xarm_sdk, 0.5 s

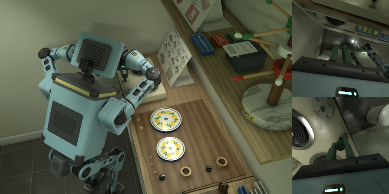R 483 -2 117, 0 1 -100, -52 85 0, 26. L 404 192 116, 25 -24 -94, -68 -73 1, 14. Base. Camera -698 -1025 1420, 58 41 -70, 54 -84 -6
right.set_servo_cartesian([482.7, -2.5, 117.5, 179.8, 0.4, -148.6])
right.set_gripper_position(198)
left.set_servo_cartesian([404.0, 191.5, 115.7, 179.6, -19.9, -42.6])
left.set_gripper_position(108)
base.move(0.0, 0.0, 0.0)

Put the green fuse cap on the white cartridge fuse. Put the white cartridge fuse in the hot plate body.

right.set_servo_cartesian([482.2, -1.5, 105.7, 179.8, 0.4, -148.6])
right.set_gripper_position(0)
left.set_servo_cartesian([404.0, 191.4, 115.7, 179.6, -19.9, -42.7])
